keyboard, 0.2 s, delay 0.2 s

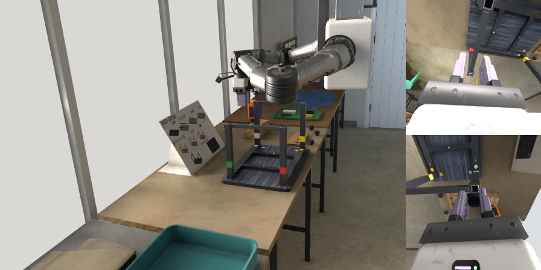R 244 423 1920, -8 97 -23, -94 0 33, 24. L 139 377 1507, -1 100 0, 43 0 90, 30. Base. Camera 754, -2 32 95, 100 8 0

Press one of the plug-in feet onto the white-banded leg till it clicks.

R> f3 x24
